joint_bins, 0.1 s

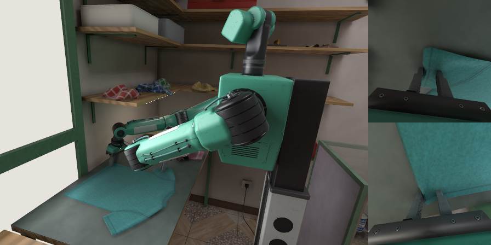R joints 58 19 -68 64 52 -75 46, 737 -130 815, 21 4 -98, 6 100 5, 30. L joints 59 -10 -94 78 -129 94 -60, 452 -181 815, 16 14 -98, -49 87 5, 29. Torso joints 698. Base. Camera 78 775 1387, 26 -92 -28, -96 -28 5

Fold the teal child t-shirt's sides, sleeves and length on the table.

128 127 128 128 128 128 128 54 128 129 128 129 128 128 128 55 128 128 128 128
